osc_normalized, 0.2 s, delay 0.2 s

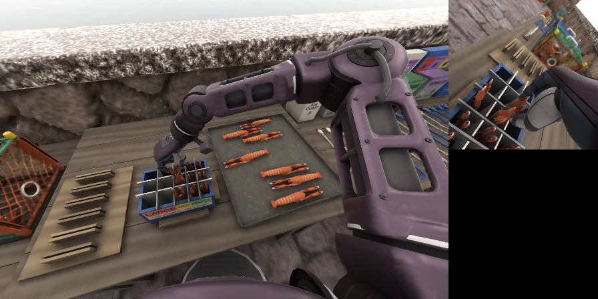R 359 129 171, 0 0 -100, -25 97 0, 12, tips 13 22 105, 13 58 106, 5 37 57, -8 35 51, -18 34 46. Base. Head -1 50. Camera 129 -3 521, 64 -2 -77, -3 -100 0

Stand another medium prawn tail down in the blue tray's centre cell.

[-0.005, 0.004, 0.168, 0.000, 0.000, 0.000, 1.00, 0.000, 0.000, 0.000, 0.000, 0.000, 0.000, 0.000, 0.000, 0.000, 0.000, 0.000, 0.000, 0.000, 0.000, 0.000, 0.000, 0.000, 0.000, 0.000, 0.000]
